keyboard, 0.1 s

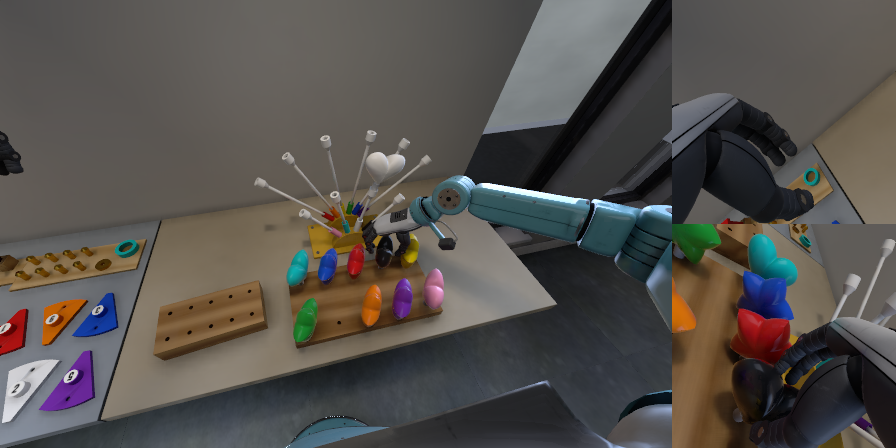R 124 524 385, 0 100 0, -97 0 26, 50, tips 15 14 124, 24 80 125, 6 80 125. L -450 206 269, 1 100 0, 22 0 -97, 36, tips 15 -22 125, 24 -72 125, 6 -73 125. Base. Head -13 48. Camera 627, 0 74 67, 100 0 0

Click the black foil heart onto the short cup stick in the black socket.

R> x7 thumb 0 2 0 index 0 -3 0 middle 0 -3 0 L> x1
